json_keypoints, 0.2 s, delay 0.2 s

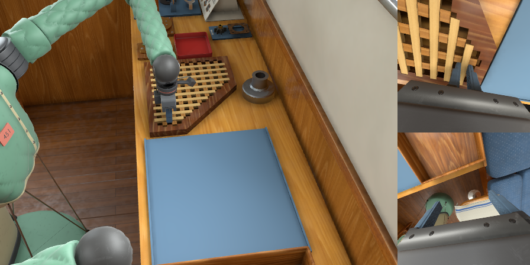R 568 -609 1074, 0 0 -100, 0 -100 0, 110. L 628 150 878, 0 0 -100, 11 -99 0, 15. Base. Camera 706 -942 1871, 2 71 -70, 100 -2 0
{"right": {"points": [567.7, -609.4, 1194.0, 567.5, -544.1, 1074.1, 567.6, -674.1, 1073.9]}, "left": {"points": [628.2, 150.0, 998.0, 629.9, 132.8, 878.0, 625.9, 167.3, 878.0]}, "base": [0.0, 0.0, 0.000]}

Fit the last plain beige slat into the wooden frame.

{"right": {"points": [567.6, -609.3, 1194.1, 567.4, -544.1, 1074.2, 567.5, -674.1, 1074.0]}, "left": {"points": [628.3, 150.2, 998.3, 630.7, 125.5, 878.3, 625.0, 174.9, 878.3]}}
